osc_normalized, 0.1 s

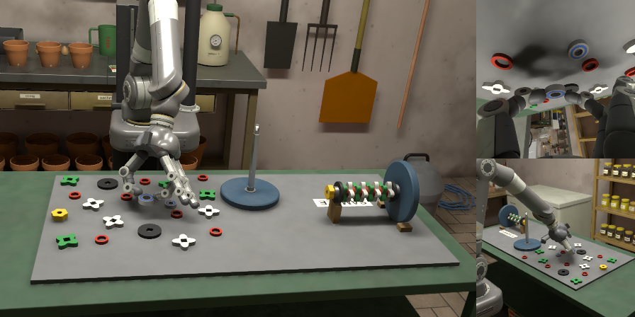R 630 2 57, 53 -18 -83, 49 86 12, 31, tips 0 -29 157, 30 114 166, 0 26 160, -30 116 165. Base. Camera 1807 -28 713, -89 19 -41, 16 98 9

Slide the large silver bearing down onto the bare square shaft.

[-0.069, 0.072, 0.112, -0.006, -0.003, 0.071, 0.79, 0.000, 0.006, 0.001, 0.000, 0.000, 0.000, 0.000, 0.000, 0.000, 0.000, -0.007, 0.002, 0.000, 0.000, 0.000]
